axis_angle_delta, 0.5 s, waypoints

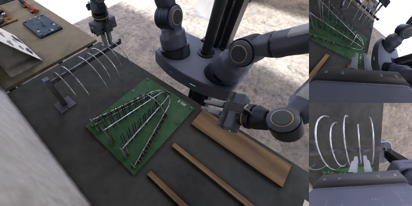R 338 -351 196, 0 0 -100, -100 0 0, 15. L 358 209 211, -7 -85 -51, -87 -20 45, 13. Base. Camera 720 299 684, -43 -40 -81, -66 75 -1

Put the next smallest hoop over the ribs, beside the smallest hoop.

right position: 0.1 0.1 -2.5
left position: 0.0 0.0 0.0
base: 0.0 0.0 0.0
